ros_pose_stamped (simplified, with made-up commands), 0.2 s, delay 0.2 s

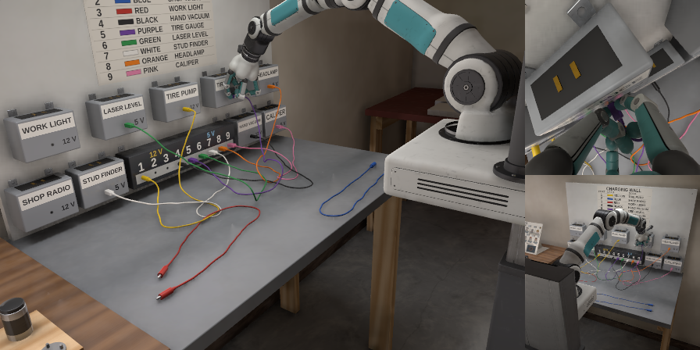R 878 -154 243, 56 0 -83, -83 -1 -56, 39, tips 0 28 100, 11 3 144, 16 22 109, -16 22 108, -13 4 145. Base. Camera -159 949 526, 60 -71 -36, -78 -63 -5
pose: {position: {x: 0.8780, y: -0.1537, z: 0.2431}, orientation: {x: -0.680, y: 0.671, z: -0.209, w: 0.209}}
gripper: {position: 0.0388}
thumb: {thumb_x: 0.0000, thumb_y: 0.0282, thumb_z: 0.0995}
index: {index_x: 0.0113, index_y: 0.0032, index_z: 0.1439}
middle: {middle_x: 0.0160, middle_y: 0.0217, middle_z: 0.1086}
ring: {ring_x: -0.0161, ring_y: 0.0217, ring_z: 0.1083}
little: {little_x: -0.0134, little_y: 0.0044, little_z: 0.1451}
base: {forward: 0.0000, left: 0.0000, turn_left: 0.000}

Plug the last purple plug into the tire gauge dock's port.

pose: {position: {x: 0.8822, y: -0.1542, z: 0.2449}, orientation: {x: -0.680, y: 0.670, z: -0.211, w: 0.209}}
gripper: {position: 0.0389}
thumb: {thumb_x: 0.0000, thumb_y: 0.0282, thumb_z: 0.1002}
index: {index_x: 0.0013, index_y: -0.0014, index_z: 0.1398}
middle: {middle_x: 0.0160, middle_y: 0.0218, middle_z: 0.1087}
ring: {ring_x: -0.0161, ring_y: 0.0218, ring_z: 0.1083}
little: {little_x: -0.0021, little_y: 0.0001, little_z: 0.1405}
base: {forward: 0.0001, left: 0.0000, turn_left: 0.000}
